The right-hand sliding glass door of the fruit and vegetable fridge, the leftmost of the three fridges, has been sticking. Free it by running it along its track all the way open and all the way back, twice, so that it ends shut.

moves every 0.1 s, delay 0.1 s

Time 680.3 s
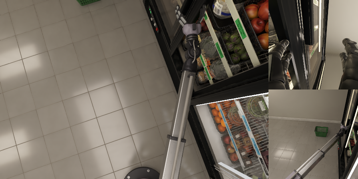C582 R581755391505500600400500505123t518435650i518574647m482574646r482438650e573754306

Rt500493498r500497499
R502499499500500500500t501493498r500491497
Rr500490497
Rr500492497
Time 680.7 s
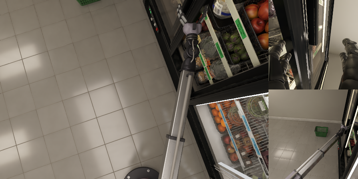C582 R583754392507500600400500507126t518427647i518574647m482574646r482431648e573754306

Rt500499499r500495498
hold
R502500500500501500500t500505500i500495500m500495500r500504500
R506500500500504500500t500510500i500490500m500489500r500511500
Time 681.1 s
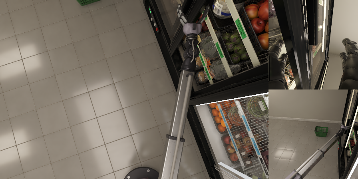C582 R583754391507500600400500507126t519428647i518572647m482573647r482428647e573754306

R510500499500507500500t500512500i500489500m500488500r500512500
R512500499500508500500t500509500i500490500m500489500r500511500
R513500499500509500500t500506500i500490500m500489500r500511500
R513500500500509500500t500505500i500491500m500496500r500504500
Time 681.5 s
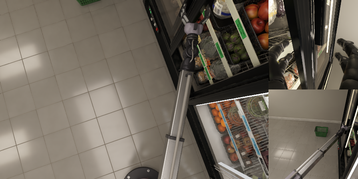C582 R589754391518500598402500518101t519441647i518558647m482558647r482443647e572754306

R512500500500509500500t500505500i500497500m500496500r500504500
R512500499500508500500t500505500i500497500m500497500r500503500
R512500499500508500500i500489500m500487500r500513500
R511500499500508500500t500498500i500500499m500499500r500501500
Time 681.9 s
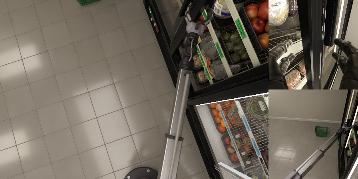C582 R594754391530500595405500530088t519447647i518551647m482551647r482449647e571754308

R509500500500507500500t500500499i500500499m500499500r500501500
R509500500500506500500t500501500i500504500m500504500r500496500
R510500499500505500500i500501500
R513500497
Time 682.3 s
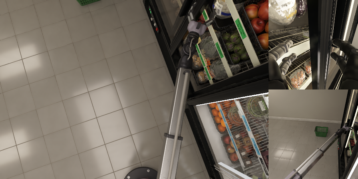C582 R599754390539500592408500539089t519447647i518552647m482551647r482449647e570754309

R515500496500502500500t500501500
R515500496
R514500497500501500500
R515500497500501500500
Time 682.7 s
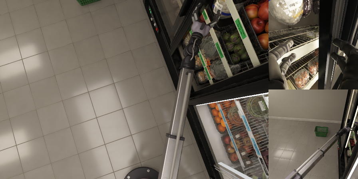C582 R604754389540500592408500540089t519448647i518553646m482553647r482449647e574754308

R514500497
Rm500495500
R508500499500502500500i500492501m500492501
Ri500489502m500489501
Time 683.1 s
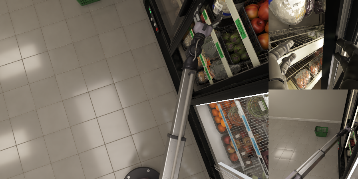C582 R606754388540500592408500540095t519448647i518560645m482560646r482449647e576754308

Ri500488502m500487501
R509500498i500486502m500486501
R512500496i500485501m500485501
R516500494i500484501m500484501
R518500492i500482501m500482501
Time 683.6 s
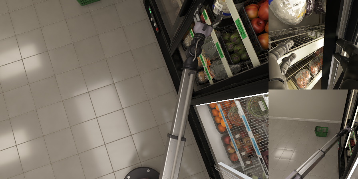C582 R607754388540500592408500540095t519448647i518560646m482559645r482449647e577754307

R519500488i500480502m500480502
R519500484i500477502m500478502
R519500482i500476502m500477502
R510501484i500493500m500494500
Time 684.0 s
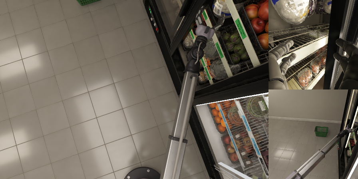C582 R612754382541500591409500541081t519448647i518545647m482545647r482449647e581754302

R501500483i500508500m500508500
R498499482i500512500m500511500
R498500487m500508500
hold
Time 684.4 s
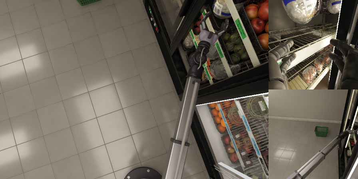C582 R613754375542500591409500542085t519448647i518549647m482549647r482449647e581754295

R499500499
Rm500501500
hold
R492500504500499500500t500507500i500497500m500496500r500504500
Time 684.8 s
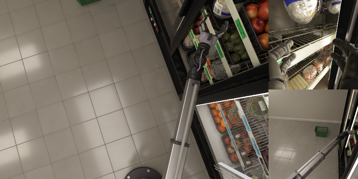C582 R613754375542500591409500542087t519448647i518551647m482551647r482449647e580754295

R476500513500496500500t500511500i500491500m500490500r500510500
R466500523500495500500t500510500i500490500m500489500r500511500
R468500531500495500500t500499500i500497500m500497500r500503500
R479500531t500510499i500482498m500483498r500518498
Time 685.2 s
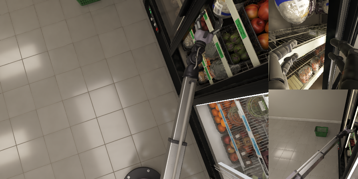C582 R603754381537500593407500537069t519458647i518543647m482542647r482458647e573754302

R490500525500498500500t500497500i500497500m500498500r500502500
R498500516t500501500
R504500506500501500500t500498500i500505500
R509500499500502500500m500503500r500497500
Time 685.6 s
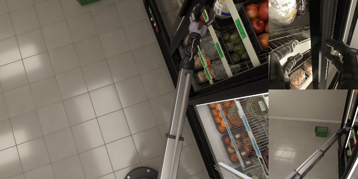C582 R599754391535500594406500535064t519458647i518539647m482538647r482462647e572754309

R510500496500503500500t500501500
R512500495500504500500
R512500495500506500500
R512500495500506500500
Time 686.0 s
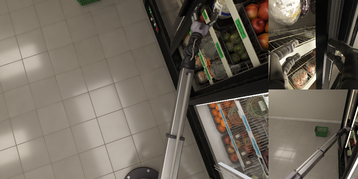C582 R603754389539500592408500539067t519460647i518543647m482543647r482460647e573754308

R510500497i500495500m500494500
Ri500491500m500491500
R508500499i500489500m500488500
Ri500487500m500487499
R510500498i500486500m500485499
R513500497i500484500m500484499
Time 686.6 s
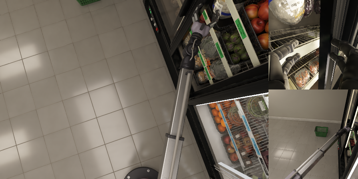C582 R604754388542500591409500542072t519460647i518548646m482548647r482460647e573754308

R517500496i500483499m500483499
R521500495i500481499m500481499
R523500493i500479499m500479499
R523500491i500477498m500477498
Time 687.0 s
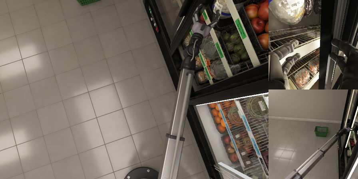C582 R605754388541500591409501541074t519460647i518550646m482549646r482460647e575754307

R523500489i500474498m500474498
R523500488i500472498m500473498
R523501490i500470497m500471497
Ri500469497m500469497
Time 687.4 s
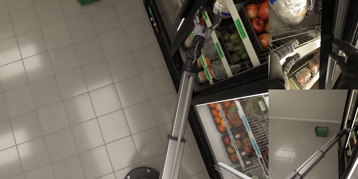C582 R606754384540500592408501540074t519460647i518550646m482549646r482460647e577754303

R520501498i500468496m500468496
Ri500468496m500469496
Ri500468496m500469496
R523501497i500467495m500468495
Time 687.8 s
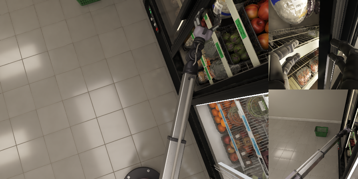C582 R606754383539500592408501539070t519460647i518545646m482545646r482460647e576754302

R525501490i500467495m500468495
R524500483i500466495m500467495
R520500480i500466494
R516500483i500466494m500467494
